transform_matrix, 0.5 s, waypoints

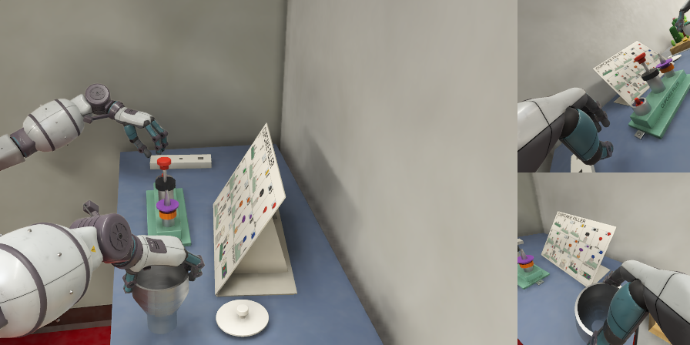R 561 -248 168, 0 39 -92, 99 10 4, 113, tips 20 -7 153, 34 128 154, 9 125 155. L 659 518 109, 38 -26 -89, -73 52 -46, 29, tips 22 -33 153, 34 -83 154, 9 -83 154. Base. Camera 442 -1226 914, 29 84 -45, 95 -31 3
right matrix: -0.103 0.995 -0.004 0.561 0.917 0.096 0.387 -0.248 0.386 0.036 -0.922 0.168; gripper: 0.113; thumb: 0.020 -0.007 0.153; index: 0.034 0.128 0.154; middle: 0.009 0.125 0.155
left matrix: -0.577 -0.725 0.376 0.659 -0.817 0.515 -0.259 0.518 -0.005 -0.456 -0.890 0.109; gripper: 0.029; thumb: 0.022 -0.033 0.153; index: 0.034 -0.083 0.154; middle: 0.009 -0.083 0.154
base: 0.000 0.000 0.000

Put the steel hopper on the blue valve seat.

right matrix: -0.148 0.989 -0.017 0.628 0.912 0.143 0.383 -0.095 0.381 0.041 -0.923 0.263; gripper: 0.098; thumb: 0.023 0.021 0.155; index: 0.033 0.117 0.157; middle: 0.009 0.112 0.155
left matrix: -0.577 -0.726 0.374 0.659 -0.817 0.515 -0.260 0.518 -0.004 -0.456 -0.890 0.107; index: 0.034 -0.083 0.155
